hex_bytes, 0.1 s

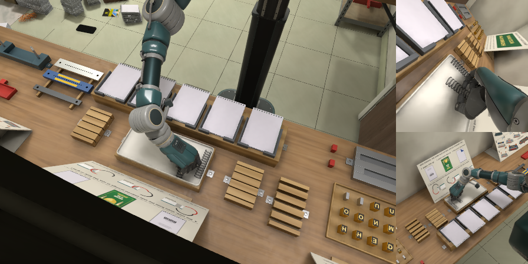R -39 774 316, -6 99 -16, 94 0 -33, 7, tips 17 31 106, 18 62 108, 7 43 69, -9 41 61, -21 40 55. Base. Camera 817, 1 87 49, 100 -1 0

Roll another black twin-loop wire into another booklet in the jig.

800800800800800800F31800800800800800800800800800800800800800800800800800800
